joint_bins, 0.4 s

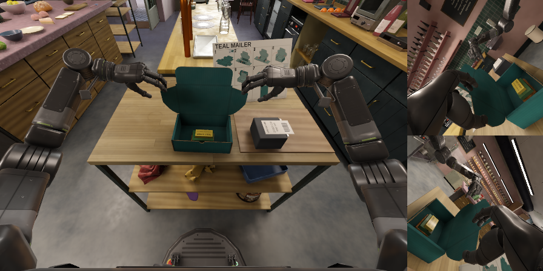R joints 53 39 -24 83 108 -76 -68, 542 -176 1075, 31 49 -81, -2 86 51, 63, tips 15 9 124, 24 86 125, 7 87 125, -10 40 66, -21 39 59. L joints 61 37 -32 70 114 -81 -79, 563 174 1074, 26 -53 -81, 13 85 -51, 63, tips 15 -9 125, 24 -86 126, 6 -86 125, -10 -40 66, -21 -39 60. Torso joints 314. Base. Head 0 49. Camera 84 0 1401, 64 0 -77, 0 -100 0

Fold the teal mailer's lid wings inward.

156 105 125 62 138 82 48 171 128 127 128 128 128 128 128 128 128 128 128 128 128 128 128 160 99 124 47 129 78 48 171 128 128 128 128 128 128 128 128 128 128 128 128 128 128 128 128 128 128 128 128 128
